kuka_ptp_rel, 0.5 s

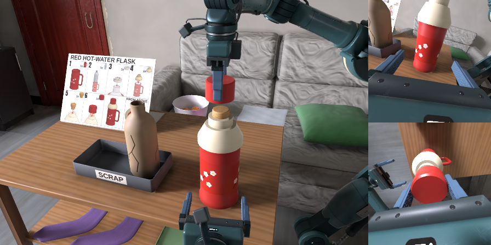R joints 115 9 -97 61 -67 99 -113, 527 -38 329, 0 0 -100, -25 -97 0, 69. L joints 57 25 -52 37 141 -94 78, 553 126 129, -18 -98 -5, -98 18 -1, 110. Torso joints 340. Base. Camera 620 603 596, -1 -88 -48, -100 3 -4

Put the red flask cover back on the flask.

R: PTP_REL {A1 -1.30, A2 -0.56, A3 -0.35, A4 1.13, A5 -0.63, A6 -1.67, A7 1.31}
R: GRIP(58.8)
L: PTP_REL {A1 0.01, A2 -0.02, A3 0.00, A4 -0.09, A5 0.00, A6 -0.05, A7 -0.04}
